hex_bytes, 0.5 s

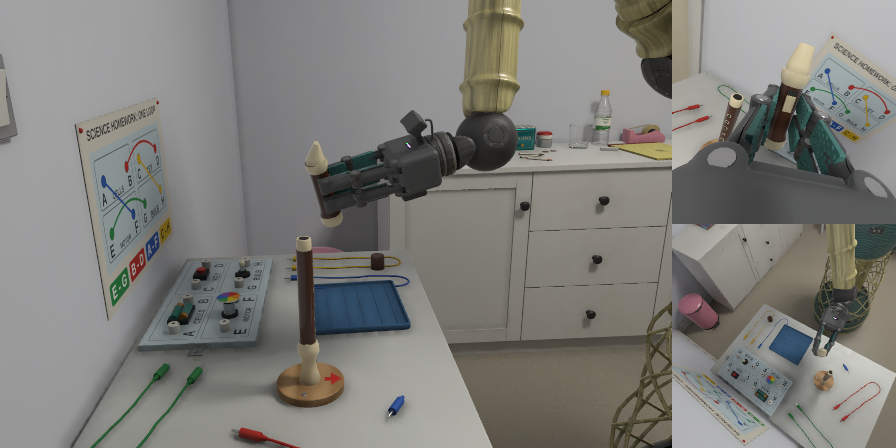R -11 192 771, -96 23 -16, -21 -21 95, 24. Camera 465, -1 30 95, 100 3 0

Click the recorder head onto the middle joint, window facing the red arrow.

9D163D90353DA77A97DBA
